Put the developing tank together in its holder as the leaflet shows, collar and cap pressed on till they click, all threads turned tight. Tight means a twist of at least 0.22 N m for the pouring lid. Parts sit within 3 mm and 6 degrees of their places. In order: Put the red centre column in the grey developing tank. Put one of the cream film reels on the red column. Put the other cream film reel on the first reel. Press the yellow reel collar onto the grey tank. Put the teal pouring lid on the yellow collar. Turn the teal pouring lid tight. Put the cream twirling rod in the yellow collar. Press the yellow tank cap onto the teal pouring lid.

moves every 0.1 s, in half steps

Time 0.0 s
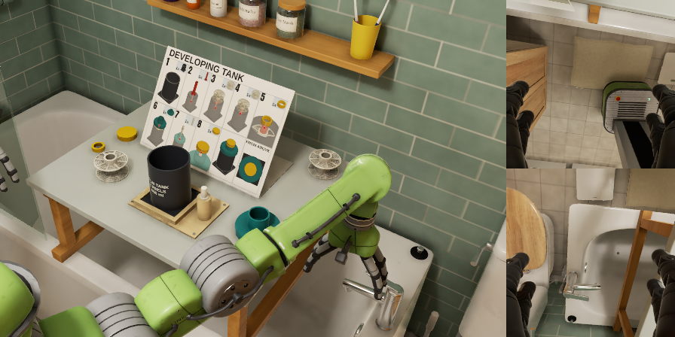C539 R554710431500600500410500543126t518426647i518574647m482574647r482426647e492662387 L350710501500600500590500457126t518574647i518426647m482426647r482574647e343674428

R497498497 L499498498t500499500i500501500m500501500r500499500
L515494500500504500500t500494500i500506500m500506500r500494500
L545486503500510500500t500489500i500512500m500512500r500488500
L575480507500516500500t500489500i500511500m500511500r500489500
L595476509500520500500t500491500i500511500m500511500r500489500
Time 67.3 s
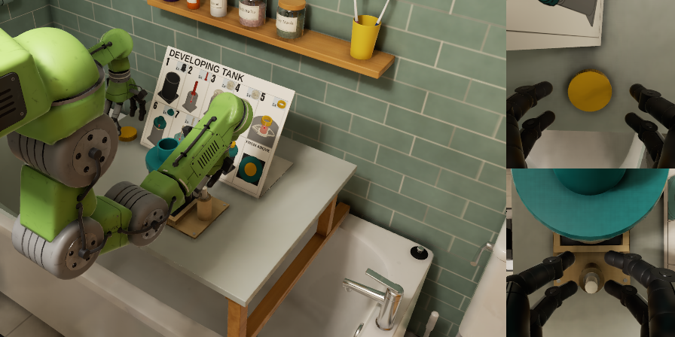C539 R475717505471594518553500585031t519476646i518523646m482524646r482476646e452672430 L414731590500600500447500415082t518549647i518451647m482451646r482549646e381659521

Rt500513496i500482494m500482494r500518494
Rt500500501i500501501m500500501r500500501
Ri500506502
Rt500500502i500503503m500489498r500511498
R499500498m500487497r500514497
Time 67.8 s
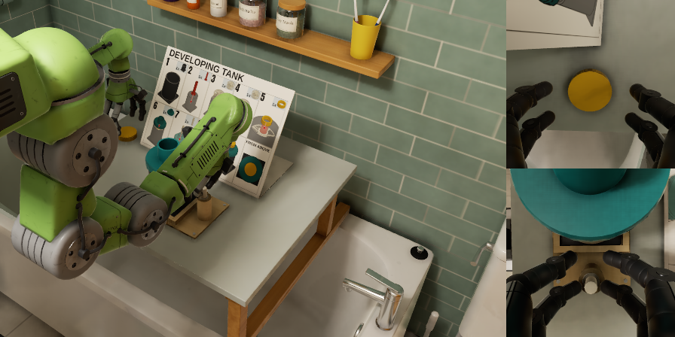C539 R475717505471594518553500585026t519479647i518521646m482518646r482482646e452673430 L414731590500600500447500415082t518549647i518451647m482451646r482549646e381659521

Ri500495500m500487496r500514496
Rm500486495r500514495
hold
hold
hold
Rr500514494
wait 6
R499470498
R499438498
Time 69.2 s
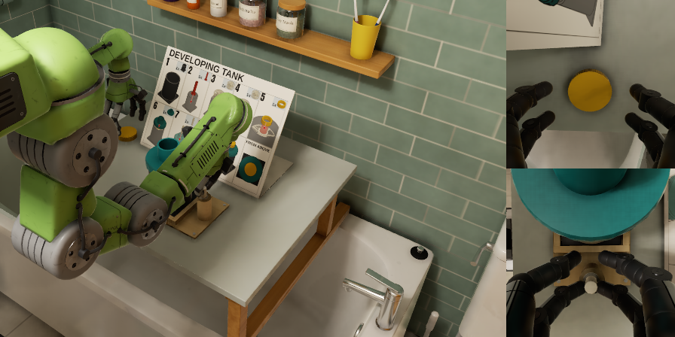C539 R475716505471594518553500585017t519483646i518516646m482513645r482487645e452672430 L414731590500600500447500415082t518549647i518451647m482451646r482549646e381659521

R499410498
R499398498500502500500e511452515
R501392509500508500500e513446523 Le502496503
R502394520500514500500e513438527 Le502500503
R497398532498522501500e513436531 Le501504502
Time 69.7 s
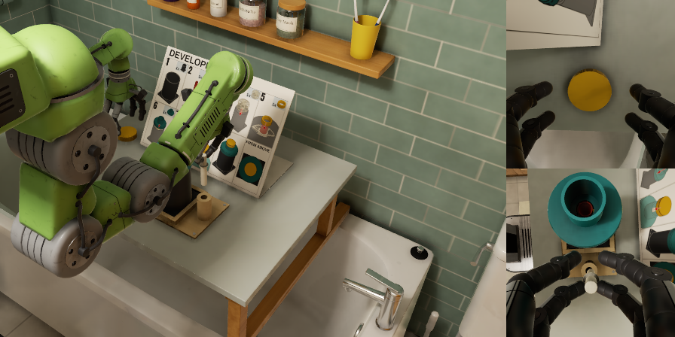C539 R475690507473594520558499581016t519483646i518516646m482513645r482487645e453659434 L414731590500600500447500415082t518549647i518451647m482451646r482549646e381659521

R490402543498530501500e509446536 Le501504502
R471408549500534500500e502462540
R452420548503536501500e492474535
R434448538503536501500e478492522
R423474526500534500500e470514512 Le502490503
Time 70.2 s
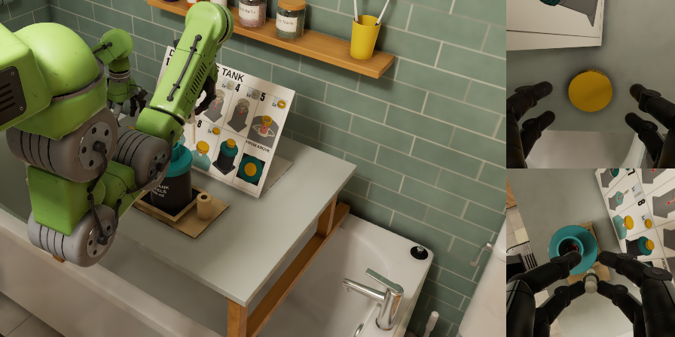C539 R467670520479594527579500561016t519483646i518516646m482513645r482487645e452649441 L414731591500600500447500415082t518549647i518451647m482451646r482549646e381660520

R425498513500530500500
R438512505501524502500
R464514502501514502500
hold
hold
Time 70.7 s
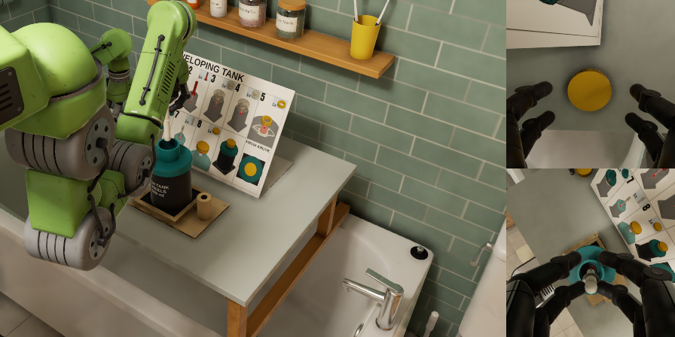C539 R454671522484594530589500546016t519483646i518516646m482513645r482487645e446654441 L414731590500600500447500415082t518549647i518451647m482451646r482549646e381659521

hold
hold
hold
R497498495
hold
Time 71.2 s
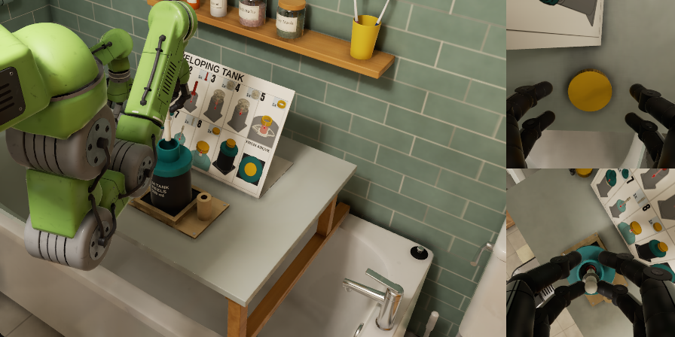C539 R454671522484594530589500546016t519483646i518516646m482513645r482487645e446654441 L414731590500600500447500415082t518549647i518451647m482451646r482549646e381659521

R500498496
hold
hold
hold
R500502496 L501516497t500493500i500505500m500506500r500494500
R500508493 L502534499t500488500i500511500m500512500r500488500
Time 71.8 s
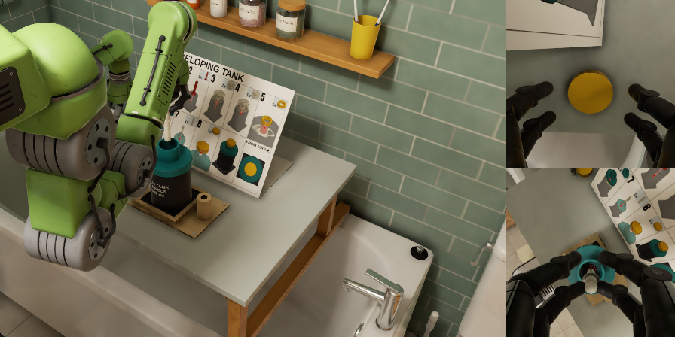C539 R454671522484594530589500546016t519483646i518516646m482513645r482487645e446654440 L414734590500600500447500415075t518545647i518454647m482454646r482546646e381659521

R500524493 L502544499t500488500i500512500m500512500r500488500
R500540496 L501538497t500490500i500512500m500512500r500488500
R501554497 L500522496t500490500i500512500m500511500r500489500
R500558496 Lt500492499i500512498m500512498r500488498
R500556496e498542492 Lt500480494i500528491m500528491r500472491
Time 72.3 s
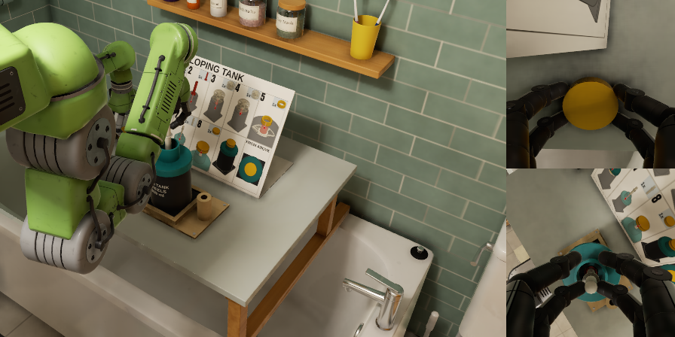C539 R454683521484594530589500546016t519483646i518516646m482513645r482487645e445662438 L414740591500600500447500415045t518531646i518469646m482469646r482531646e382659523

R498552497e498540497 Lt500470488i500542481m500542481r500458481e501498502
R499544498 Lt500470488i500542481m500542481r500457481
R499532498 L499498498t500472489i500540483m500540483r500460482
R501518497 Lt499474491i500537485m500537485r500462485
Lt499476492i500535486m500535486r500465486
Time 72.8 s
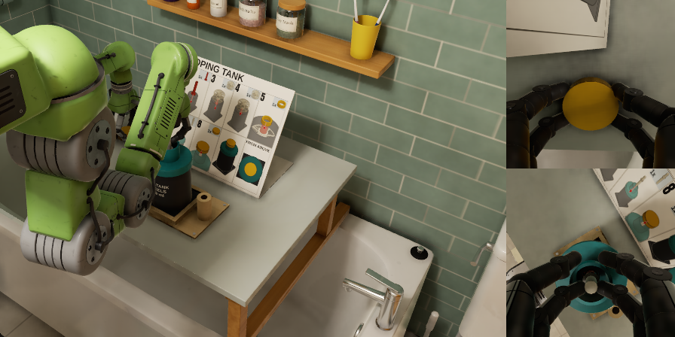C539 R454692521484594530589500546016t519483646i518516646m482513645r482487645e445669436 L414740591500600500447500415042t519528645i518471646m482471645r482529646e382659523

Lt499477492i500534487m500533487r500466487
Lt499478493i500533488m500532488r500467488
Lt499479493i500532488r500468488
Lm500531489
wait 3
L499496494
hold
hold
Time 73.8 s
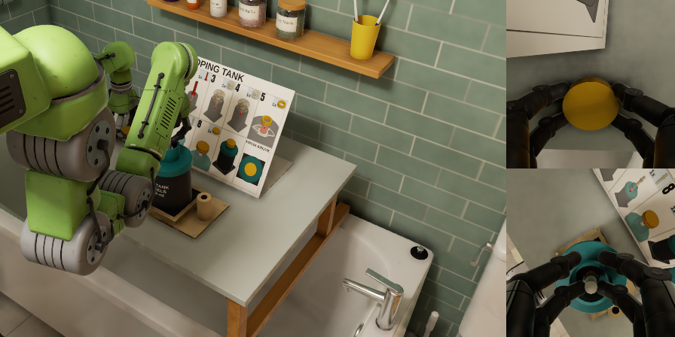C539 R454692521484594530589500546016t519483646i518516646m482513645r482487645e445669436 L414740591500600500447500415042t519529646i518470646m482471646r482529646e382659522

Li501531489m501531489r501468488
L498498497i501531489m501531489r501468488
Rm500493497r500507497 L496488498i501531489m501531489r501468489
R499500498500502500500m500499500r500501500 L493468495i501531489m501531489r501468489
Rt500499500i500501500m500501500r500499500 L488444486
R498498497500504500500t500498500i500502500m500501500r500499500 L477426472
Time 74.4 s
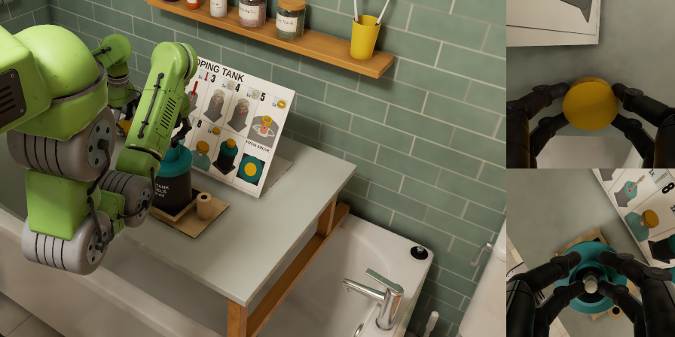C539 R454692522484594530589500545017t519483646i518516646m482514646r482486646e445669436 L412733589500600500447500415042t519529646i518470646m482471646r482529646e380660520

Rt500497500i500503500m500502500r500498500 L481418455500504500500
Rt500497500i500504500m500503500r500497500 L497416439500508500500
R504490495 L518420432498512501500
R512476493t500498500m500504500r500496500 L535424429497514502500i501531489m501531489r501468488e512494465
R534470487500504500500i500502500m500504501r500496501e505490504 L546430427497516502500i501531489m501531489r501468488e516488468
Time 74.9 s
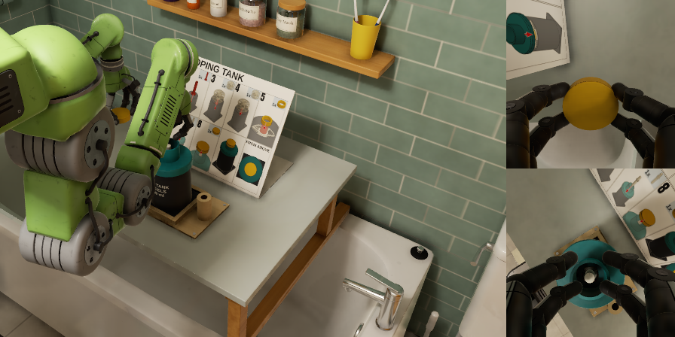C539 R456689521485594531590500544025t519479646i518521646m482518646r482482646e445668436 L415712574500600501439501420042t519529646i518470646m482471646r482529646e378662507

R563472478499512498500 L552436426498516501500i501531489m501531489r501468488
R588486468499520498500m500502501r500498501 L554440425498516501500i501531489m501531489r501468488
R601502463500526500500r500498500 L557442423498516501500i501531489m501531489r501468488
R602522465500528500500m500501500 L560442424498516501500i501531489m501531489r501468488
R598542467499526498500r500499500 L562446423496518500500i501531489m501531489r501468488
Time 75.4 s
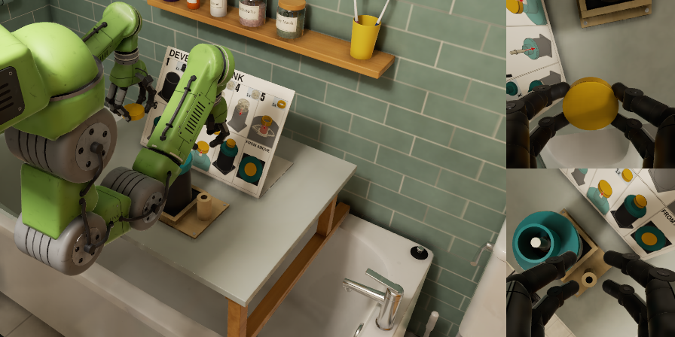C539 R477688514490594533596501528027t519479646i518522646m482521647r482479646e451667434 L428698557500600502430501429042t519529646i518470646m482471646r482529646e382657497

R592556472499524498500 L562450423496518500500i502531489m502531489r502468488
R592564475502524499500 L561454421498518501500i502531489m502531489r502468488
R590564476502522499500e525540495 L561462417498518501500i502531489m502531489r502468488e520454466
R589564474501522497500e527536498 L560468412498518501500i502531489m502531489r502468488
R581556476501520497500e523522496 L557484410497520499500i502531489m502531489r502468488
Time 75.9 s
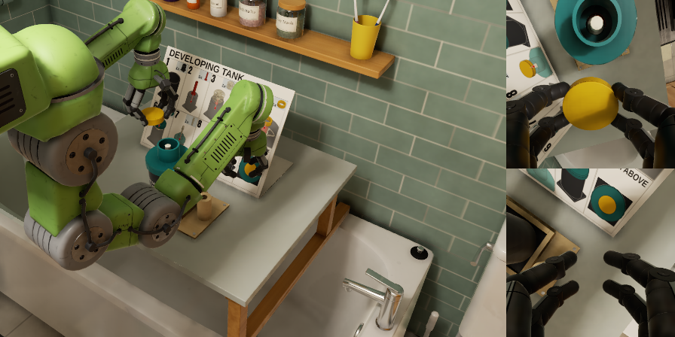C539 R504706507497594534600501506027t519479646i518522646m482521646r482478646e457674432 L446687534500600501418500443042t519529646i518470646m482471646r482529646e387647488

R568546482501516497500e518512495 L554502409499520498500i502531489m502531489r502468488
R544530488501510497500e513510499 L547516418499518498500i502531489m502531489r502468488e510506481
R518514495501506497500e505506501 L538520434498514501500i502531489m502531489r502468488e515508478
Re500504500 L523516459498508501500i502531489m502531489r502468488e512502493
Re498500501 L508508482i502531489m502531489r502468488e504506495
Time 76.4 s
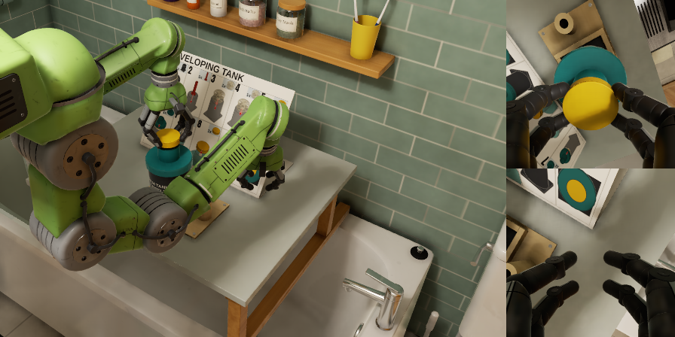C539 R512712505500594534600500499027t519479646i518522646m482521646r482478646e460676431 L456691518499600500412500453042t519529646i518470646m482471646r482529646e391648481

Li502531489m502531489r502468488
Li502531489m502531489r502468488
Li502531489m502531489r502468488
L497500499i502531489m502531489r502468488
R497498499 Li502531489m502531489r502468488
R497498502 Li502531489m502531489r502468488
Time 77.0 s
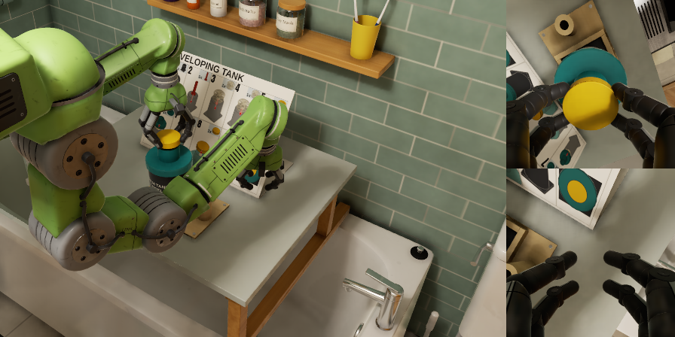C539 R512712505500594534600500499027t519479646i518522646m482521646r482478646e460676431 L456691518500600500412500453042t519529646i518470646m482471646r482529646e391648481

Li502531489m502531489r502468488
Lt498480494i502531489m502531489r502468488
Li502531489m502531489r502468488
Li503531489m503531489r502468488
Lt499479493i503531489m503531489r503468488
R497498499 L496502498i503531489m503531489r503468488
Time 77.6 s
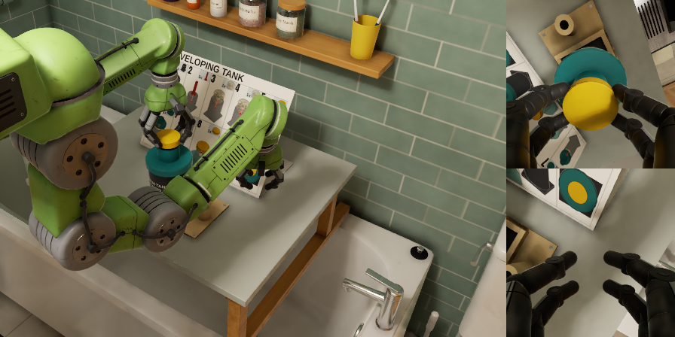C539 R512712506500594534600500499027t519479646i518522646m482521646r482478646e460676431 L456691518500600500412500453042t518529646i518471646m482471646r482530646e391648481

L495506499500502500500i503531489m503531489r503468488
L495512499i503531489m503531489r503468488
L497516499i503531489m503531489r503468488
L497520499i503531489m503531489r502468488
L497520499i503531489m503531489r502468488
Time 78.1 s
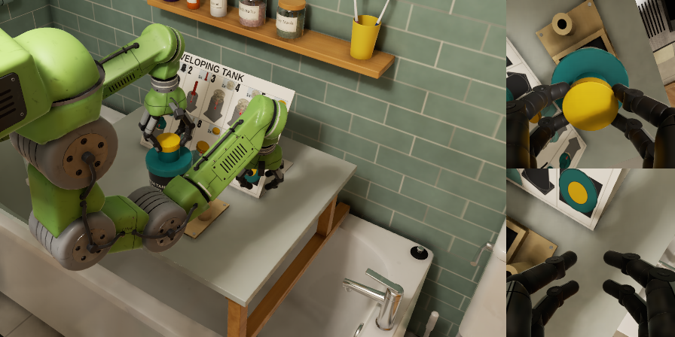C539 R512712506500594534600500499027t519479646i518522646m482521646r482478646e460676431 L456694518500600500411500454042t518529646i518471646m482471646r482530646e391651481

L496520498i503531489m503531489r502468488
L496514498i503531489m503531489r502468488
L496516498i503531489m503532489r502468488
L497520499500500500500i503531489m502532488r502468488
L497522499i503531489m502532488r502468488
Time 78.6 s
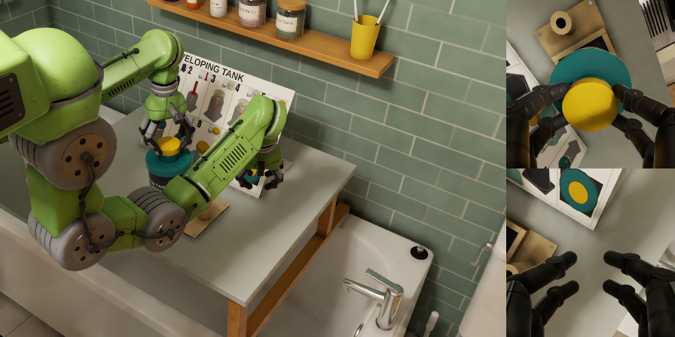C539 R511711505500594534600500499027t519479646i518522646m482521646r482478646e460676431 L456697518500600501411501454042t518529646i518471646m482471646r482529646e390652481

L496524498t500478493i500532488
hold
L497522499
L496510498
L496498498
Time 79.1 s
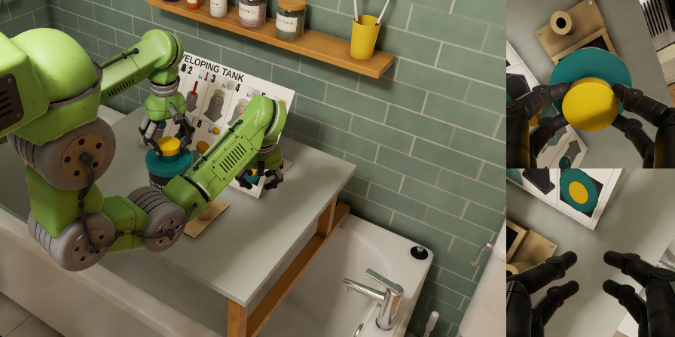C539 R511712505500594534600500499027t519479646i518522646m482521646r482478646e460676432 L456697518500600501411501454042t519529646i518470646m482471645r482529645e390652481

L498496497
L496496498
hold
hold
hold
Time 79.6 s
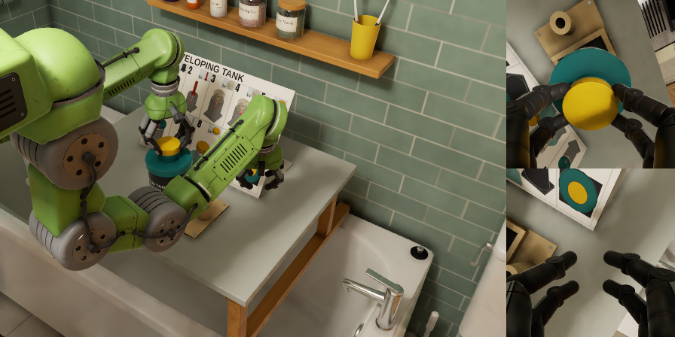C539 R512712506500594534600500499027t519479646i518522646m482521646r482478646e460676431 L456697518500600500411500454042t519529646i518471646m482471646r482529646e390652481

hold
Lt500489497i500517496m500517496r500483496
L499496498500502500500t500499500i500501500m500501500r500499500
Lt500501500i500499500m500499500r500501500
L498498497499504498500t500501500i500499500m500499500r500501500
Lt500502500i500499500m500499500r500501500
L497498499500502500500t500502500i500498500m500498500r500502500
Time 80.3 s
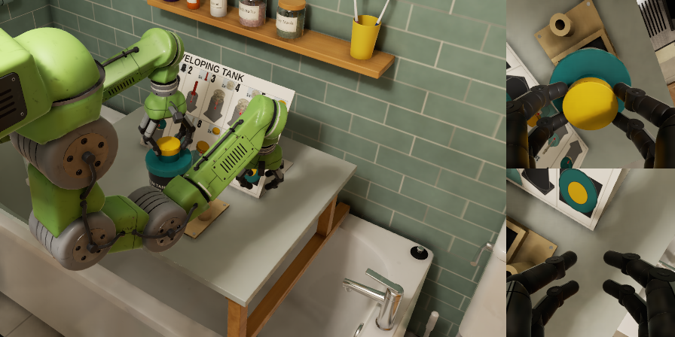C539 R512712506500594534600500499027t519479646i518522646m482521646r482478646e460676431 L456696518500600500410500456047t519531646i518468646m482468646r482532646e390652481

L497500499500502500500t499508500i500493500m500492500r500507500
L497496499m500492500r500508500
L497474499500498500500m500495500r500505500
L498450501500494500500
L508434514500492500500
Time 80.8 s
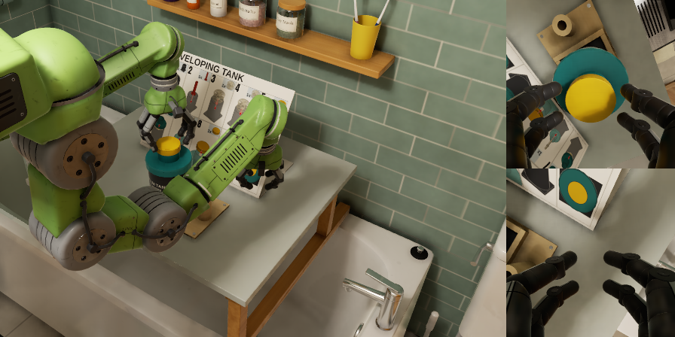C539 R512712506500594534600500499027t519479646i518522646m482521646r482478646e460676431 L456692518500600500411500455062t518539646i518461646m482461646r482539646e391648481

L519430533500494500500
L531434554499494498500
L536442567499492498500
Re501498502 L531452563502492499500e547458547
L523462549503492501500e535468533
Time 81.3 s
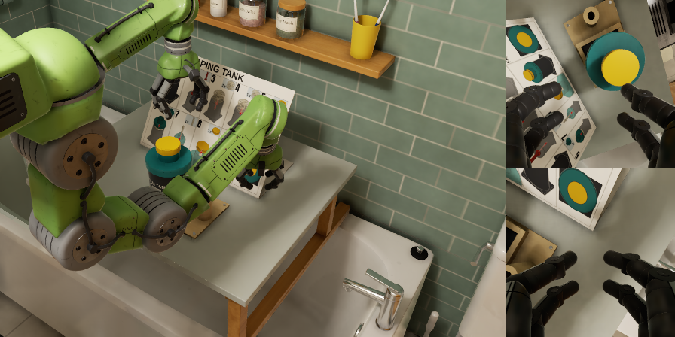C539 R512712506500594534600500499027t519479646i518522646m482521646r482478646e460676431 L464676531500600499414500449062t518539646i518461646m482461646r482539646e401634491

L509480525e519484517
Le506496506
hold
hold
hold
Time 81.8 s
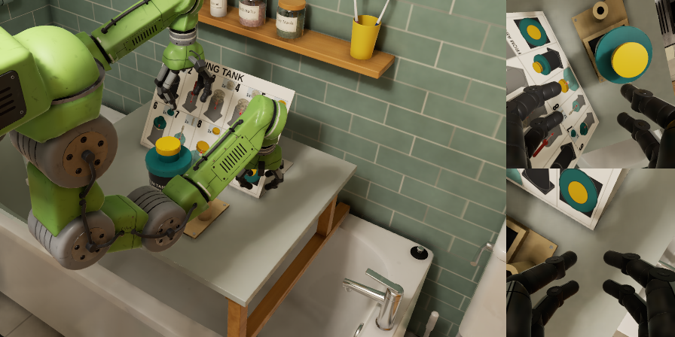C539 R512712505500594534600500499027t519479646i518522646m482521646r482478646e460676431 L465673534500600500415500447062t518539646i518461646m482461646r482539646e403632493

L498500501
hold
hold
hold
hold
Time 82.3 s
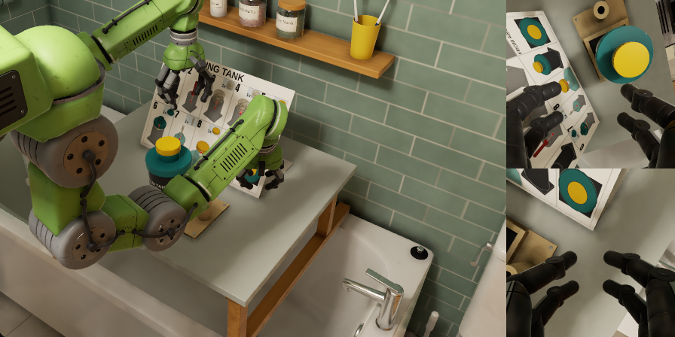C539 R512712506500594534600500499027t519479646i518522646m482521646r482478646e460676431 L466674534500600500415500447062t518539646i518461646m482461646r482539646e403632493

hold
hold
hold
hold
hold
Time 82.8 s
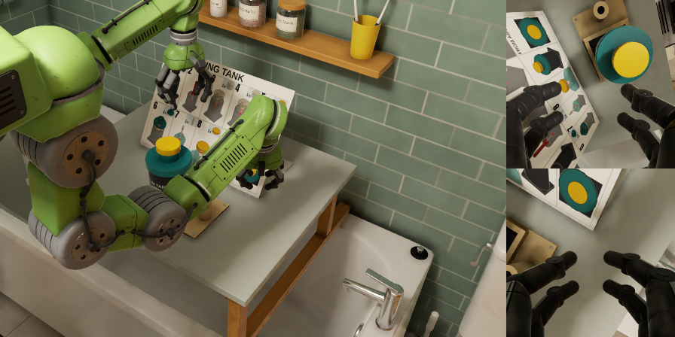C539 R512712506500594534600500499027t519479646i518522646m482521646r482478646e460676431 L466674534500600500415500447062t518539646i518461646m482461646r482539646e403632493

hold
hold
hold
hold
hold
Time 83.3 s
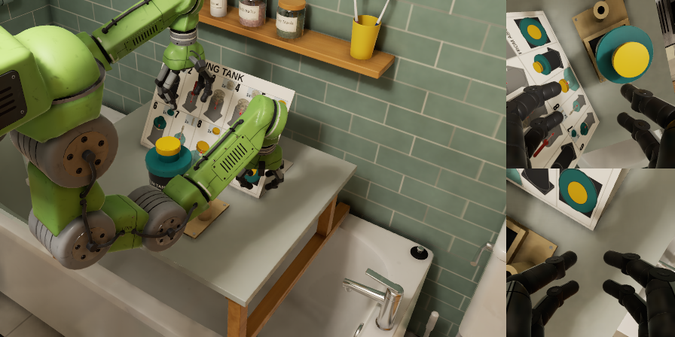C539 R512712506500594534600500499027t519479646i518522646m482521646r482478646e460676431 L466674534500600500415500447062t518539646i518461646m482461646r482539646e403632493

done
